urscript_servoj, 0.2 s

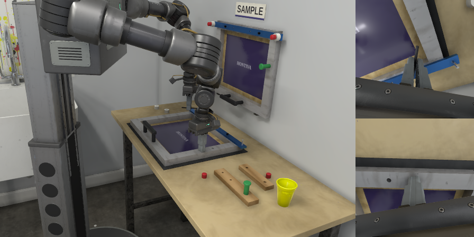R joints 75 -8 -117 76 -63 -8 41, 444 21 37, 0 0 -100, -72 -69 0, 0. L joints 81 56 -122 113 -54 -19 -46, 379 378 70, 1 -1 -100, 14 99 -1, 6. Torso joints 877. Base. Camera 414 -1086 602, -6 93 -37, 100 7 3
servoj([1.3117, -0.1348, -2.0401, 1.3249, -1.0938, -0.1470, 0.7190]) # right
rq_move(255) # right
servoj([1.4129, 0.9762, -2.1277, 1.9805, -0.9420, -0.3345, -0.7966]) # left
rq_move(242) # left
set_torso([0.877])
set_base([0.000, 0.000, 0.0000])

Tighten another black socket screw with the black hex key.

servoj([1.2916, -0.1470, -2.0549, 1.2865, -1.0788, -0.1437, 0.6987]) # right
servoj([1.4170, 0.9841, -2.1418, 1.9429, -0.9366, -0.3193, -0.9848]) # left
rq_move(254) # left
set_torso([0.876])
set_base([0.000, 0.000, -0.0003])
